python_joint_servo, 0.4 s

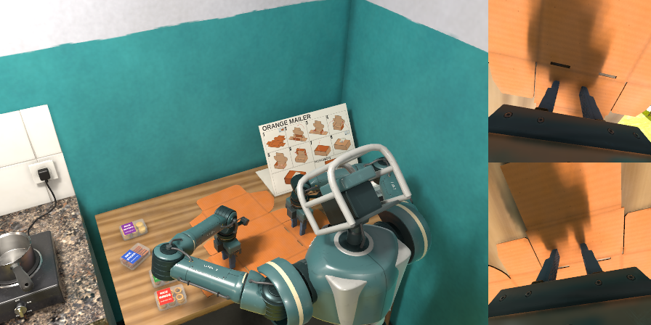R joints 88 37 -95 106 -93 84 -21, 432 -130 15, 0 0 -100, -100 -1 0, 41. L joints 98 43 -108 109 -88 76 -25, 429 173 15, 0 0 -100, -100 -1 0, 40. Torso joints 289. Base. Camera -595 666 1252, 71 -40 -58, -51 -86 -3
right.servo_j([1.531, 0.653, -1.657, 1.852, -1.631, 1.474, -0.374])
right.gripper.move(0.041)
left.servo_j([1.718, 0.751, -1.891, 1.896, -1.534, 1.331, -0.442])
left.gripper.move(0.040)
torso.move(0.289)
base.move(0.000, 0.000, 0.000)

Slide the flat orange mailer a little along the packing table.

right.servo_j([1.520, 0.575, -1.644, 1.586, -1.615, 1.473, -0.563])
right.gripper.move(0.040)
left.servo_j([1.675, 0.631, -1.858, 1.621, -1.494, 1.341, -0.592])
